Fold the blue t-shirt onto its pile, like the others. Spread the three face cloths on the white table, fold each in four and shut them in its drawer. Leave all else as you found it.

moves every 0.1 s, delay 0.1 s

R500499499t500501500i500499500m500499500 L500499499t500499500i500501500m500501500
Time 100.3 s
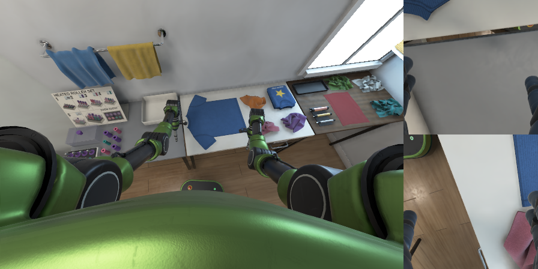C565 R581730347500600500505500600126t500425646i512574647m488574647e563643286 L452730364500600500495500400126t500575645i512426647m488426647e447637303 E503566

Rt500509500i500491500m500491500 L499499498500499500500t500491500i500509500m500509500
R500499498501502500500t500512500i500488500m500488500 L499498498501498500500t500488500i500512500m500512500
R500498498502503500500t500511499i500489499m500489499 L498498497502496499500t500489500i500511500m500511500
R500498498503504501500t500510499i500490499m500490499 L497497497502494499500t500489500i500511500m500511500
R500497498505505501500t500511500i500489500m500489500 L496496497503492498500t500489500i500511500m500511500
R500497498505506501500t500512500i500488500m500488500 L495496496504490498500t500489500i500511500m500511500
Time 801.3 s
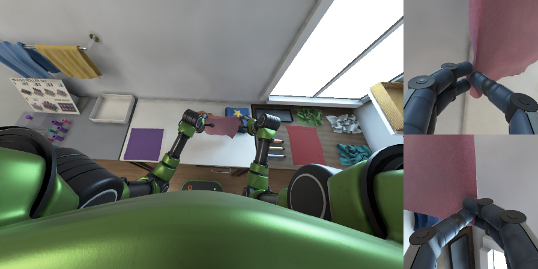C565 R561681360477560577502421562000t500497645i512499646m488506648e553652246 L503680362529562573497577436000t500508645i512493648m488494647e447652259 E503566

R501500505 L499500504
R503500508 L501501508
R504500510499500500500 L502501510
R504500512 L502501512
R504500513498501500500 L502501513
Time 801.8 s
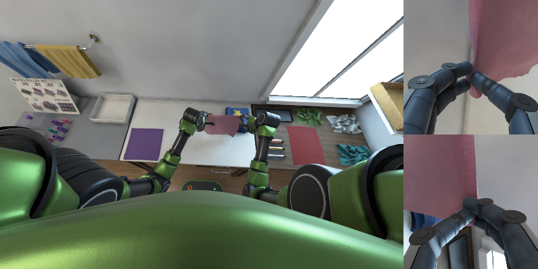C565 R562681363477560576502422562000t500497645i512499646m488506648e554652249 L504681365529562573497577436000t500508645i512493648m488494647e448651261 E503566

R504501512 L502501513
R503502511498501500500 L502502511
R502506508498500500500 L500506508
R501510505498500500500 L499511505499500500500
R500516501 L498516501498500500500
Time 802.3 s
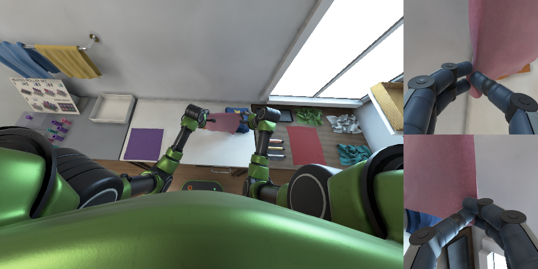C565 R564683368477562575503424564000t500497645i512499646m488506648e556651255 L505682370529562573497577436000t500508645i512493648m488494647e450651265 E503566

R500519498498500500500 L498520498
R499519491 L498519491498499500500
R499518484498501500500 L497519484
R499518479 L497518479
R499519477 L497520477499500500500
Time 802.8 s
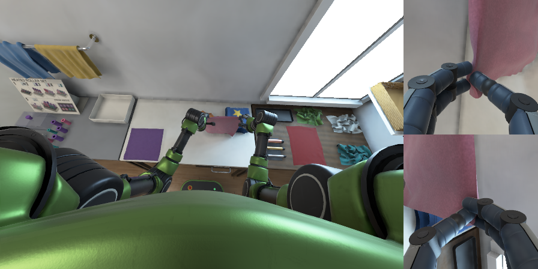C565 R564691365477564573503425567000t500497645i512499646m488506648e555652254 L505691367529564571497575434000t500508645i512494648m488494647e449651264 E503566

R499522477 L497523477
R499525477 L497525477
R499527477 L497527477
R499528476 L497528476
R499528476 L497529476
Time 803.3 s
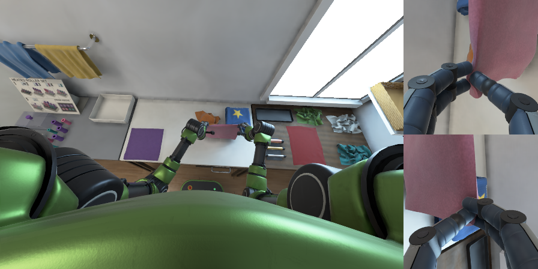C565 R563702356477564573503426567000t500497645i512499646m488506648e553652245 L505701358529564571497575434000t500508645i512494648m488494647e446652257 E503566

R499528475501500499500 L497529475501499500500
R499528474 L497529474
R499528473502500499500 L497529473501500500500
R498528473 L497528472501500500500
R498528473502501500500 L497528473502500500500
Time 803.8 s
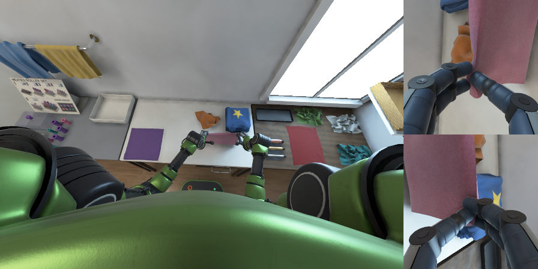C565 R563714345477563574502424565000t500497645i512499646m488506648e550651236 L505714347529563572497576435000t500508645i512494648m488494647e441652249 E503566

R499528473502501500500 L497528473
R499527473503501500500 L497528473502500500500
R499527472503501500500 L496528472503500500500
R499527473504500500500 L497528472504500499500
R499527472505500499500 L496528472505500499500t500474485
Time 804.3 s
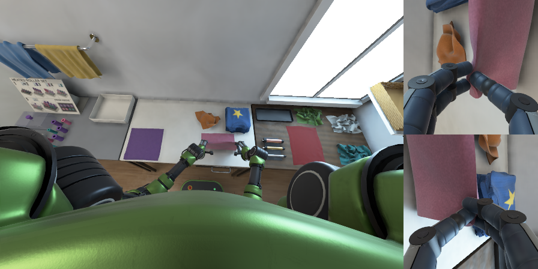C565 R562727333477560576503422562000t500497645i512499646m488506648e546649228 L504726336529560574497578438000t500508645i512493648m488494647e436651244 E503566

R499526473505500499500 L497527472505499499500
R499525473505501499500 L496526472504499500500
R499523474505501500500 L497525474504500500500
R499522476505501500500 L497523475504500500500
R499520478505501500500 L497521477505500500500
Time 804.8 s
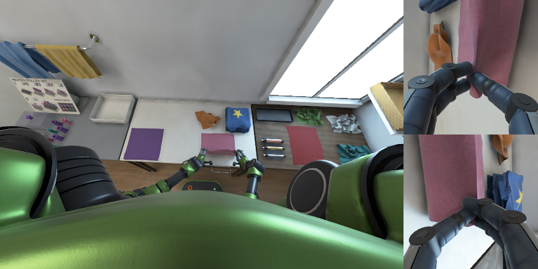C565 R562738322477554581502417556000t500497645i512499646m488506648e541648223 L504738325529554579497583444000t500508645i512493648m488494647e431650242 E503566

R499518480505501499500 L497519479505500500500
R499515481505501499500 L497517481505500500500
R500513484505501499500 L497514484504500500500
R500511487505500500500 L497512486504500500500
R500509489504500500500 L497510488503499499500
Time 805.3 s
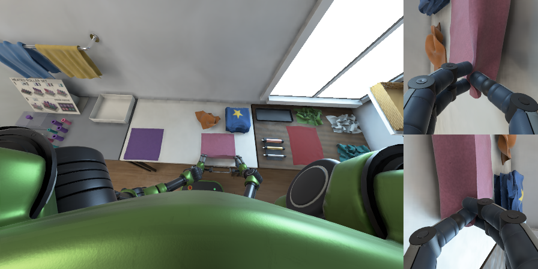C565 R561745314478548585502413549000t500498645i512499646m488506648e536647223 L503745317529547583497587451000t500507645i512493648m488494647e429650244 E503566

R500507491 L498508490503500499500
R500505493502501500500 L498506492502500500500
R501503495 L498505494
hold
R501501499501500499500 L498502498500499500500
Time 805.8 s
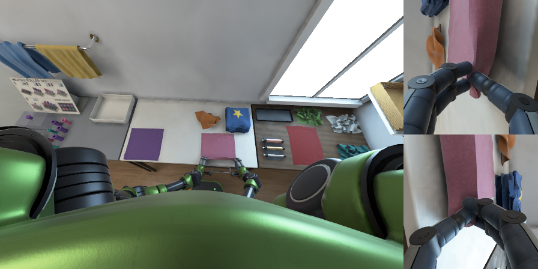C565 R561748311478544587502411546000t500498645i512499646m488506648e533647225 L503747313530544585498589455000t500507645i512493648m488493647e429650246 E503566

hold
hold
hold
R501500498 L497502498501500500500
R501501496502501500500 L497503497502500500500
R501502493503501500500 L496504496503499500500
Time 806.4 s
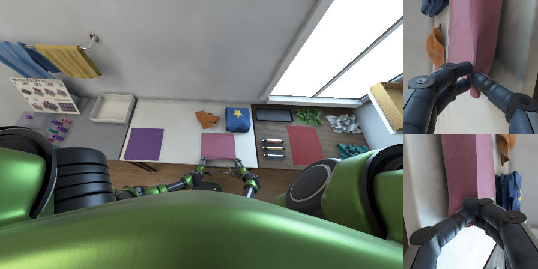C565 R561748310478544587501411545000t500498645i512499646m488506648e533647225 L503748313530543585498589455000t500507645i512493648m488493647e429650246 E503566

R501503492504500500500 L496504496503499500500
R501504491504500500500 L496505495503499500500
R501504491504500500500 L496505495504499500500
R501503492504501500500 L496505496
R502502494504501500500 L497503497503500500500
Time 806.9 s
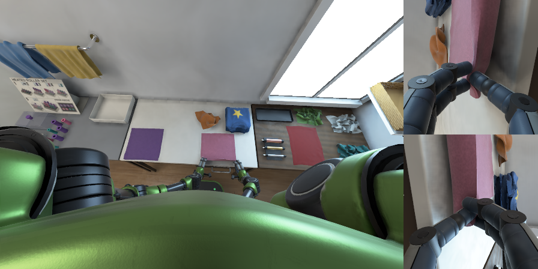C565 R561750307477539589501409540000t500498645i512499646m488506648e530647229 L503749312530538587498592460000t500507645i512493648m488493647e429651248 E503566

hold
L497502498
hold
hold
hold
